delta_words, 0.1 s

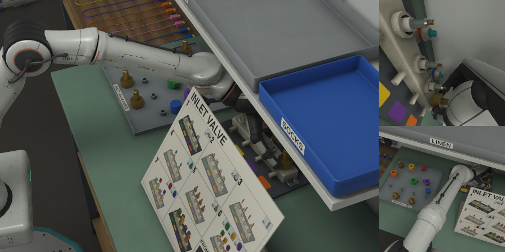R 207 1069 1043, 31 66 -69, 92 -2 40, 16, tips 21 40 176, 21 91 178, 10 63 95, -14 58 84, -30 58 75. Base. Camera 1130, -2 68 74, 100 3 0

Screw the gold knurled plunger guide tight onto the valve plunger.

R right 2 up 1 near 1 tipaway 6 cw 13 tipleft 1 close 14t502519495i503482494m500500496r500501497l500501497 B500500500
